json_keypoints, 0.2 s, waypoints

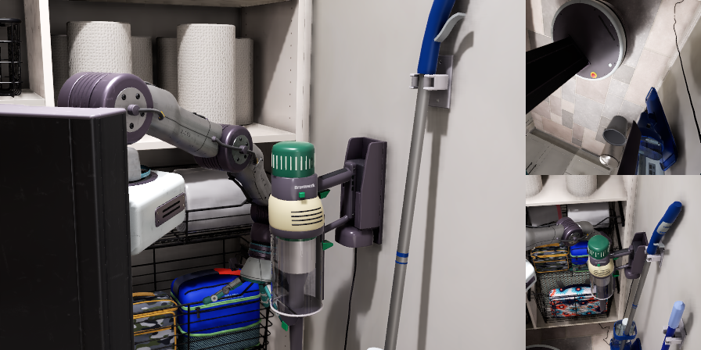R 414 -123 102, -29 10 -95, 39 -90 -22, 119, tips 0 -99 101, 87 50 101, -87 50 100. Camera -744 -443 658, 95 24 -20, 25 -97 1
{"arm": {"points": [449.1, -135.5, 215.8, 386.9, -60.7, 116.8, 440.6, -185.7, 86.7], "thumb": [0.0, -99.4, 101.5], "index": [86.6, 50.0, 101.0], "middle": [-87.2, 50.3, 100.3]}}

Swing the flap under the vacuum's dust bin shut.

{"arm": {"points": [444.7, -140.4, 216.2, 387.7, -60.8, 117.9, 424.6, -192.0, 89.0], "thumb": [0.0, -101.3, 98.7], "index": [88.6, 51.2, 98.2], "middle": [-88.5, 51.3, 98.5]}}
